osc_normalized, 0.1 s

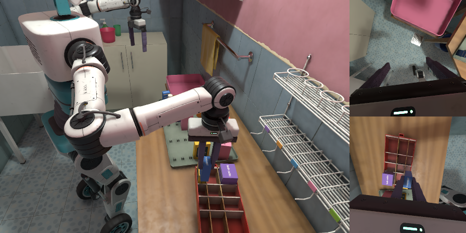R 196 -634 176, 0 0 -100, -76 65 0, 25. L 521 257 226, 0 0 -100, 0 -100 0, 128. Base. Camera -160 -888 687, 52 60 -61, 76 -65 2

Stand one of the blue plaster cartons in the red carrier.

[-0.008, -0.011, -0.020, 0.006, -0.004, -0.008, 0.66, 0.000, 0.000, 0.000, 0.000, 0.000, 0.000, -1.00, 0.000, 0.000, 0.000]
